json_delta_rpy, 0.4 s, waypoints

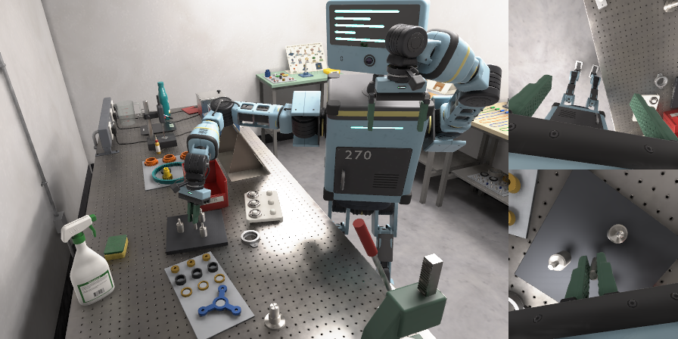R 325 -636 66, 25 -10 -96, -37 -93 0, 12. L 432 -1 478, 0 0 -100, 0 -100 0, 110. Base. Camera 1373 -176 833, -87 -18 -46, -18 98 -5

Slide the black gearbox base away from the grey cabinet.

{"right": {"position": {"x": -6.2, "y": 18.2, "z": 3.0}, "rotation": {"roll": 0.1, "pitch": 0.6, "yaw": 0.2}, "grip": 0.00}, "left": {"position": {"x": 0.4, "y": 3.3, "z": -0.4}, "rotation": {"roll": -0.1, "pitch": 0.0, "yaw": 0.0}}, "base": {"forward": 0.1, "left": 0.0, "turn_left": 0.0}}
